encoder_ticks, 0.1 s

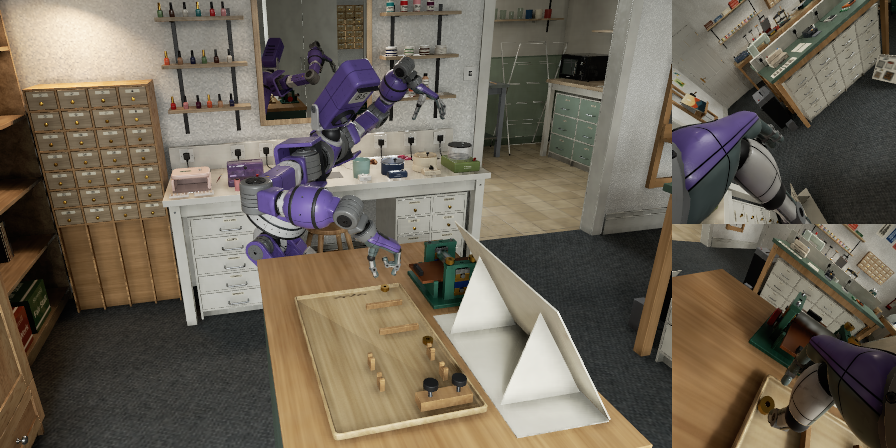R joints 126 101 -97 97 111 -59 -40, 416 -490 926, 0 0 -100, 87 49 0, 22, tips 15 21 124, 15 72 126, 6 43 74, -10 40 66. L joints 146 77 -62 112 84 -115 47, 402 381 1205, 0 0 -100, -94 -34 0, 96, tips 15 12 123, 21 -106 124, 4 -106 125, -13 -107 122. Torso joints 371. Base. Camera 679 -1718 1580, -29 88 -37, 95 30 -2
3487,3196,946,3149,3316,1379,1597,22,15,21,124,15,72,126,6,43,74,-10,40,66,3711,2926,1344,3319,3008,744,2584,96,15,12,123,21,-106,124,4,-106,125,-13,-107,122,371,0,0,2048

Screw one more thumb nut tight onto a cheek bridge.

3483,3196,940,3148,3318,1388,1591,19,15,23,124,15,71,126,6,44,75,-10,40,65,3711,2925,1344,3318,3008,744,2584,96,15,12,123,21,-106,124,4,-106,125,-13,-107,122,371,0,0,2048
